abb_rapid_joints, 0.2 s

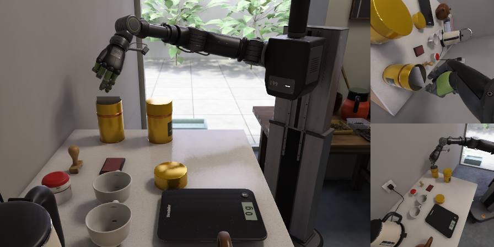R joints 108 49 83 50 -73 -61 -66, 663 -326 185, 37 -36 -86, 60 80 -7, 14, tips 16 35 114, 26 65 113, 7 65 114, -12 46 64, -26 44 58. Torso joints 780. Camera 1154 532 453, -65 -65 -39, -71 70 0
MoveAbsJ [107.8,49.5,82.9,50.0,-72.6,-60.7,-66.4], vmax, fine, tool0;
g_MoveTo 14.3;
Set_thumb [16.0,34.7,113.6];
Set_index [25.6,64.9,113.1];
Set_middle [6.7,65.4,114.3];
Set_ring [-12.3,46.2,63.8];
Set_little [-25.8,44.2,57.9];
Set_torso [780.1];

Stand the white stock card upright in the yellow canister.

MoveAbsJ [107.2,47.6,82.9,46.9,-71.0,-62.3,-64.4], vmax, fine, tool0;
g_MoveTo 14.6;
Set_thumb [15.9,34.8,113.6];
Set_index [25.6,65.3,113.4];
Set_middle [7.4,64.9,114.4];
Set_ring [-12.0,45.7,63.4];
Set_little [-25.7,44.2,58.0];
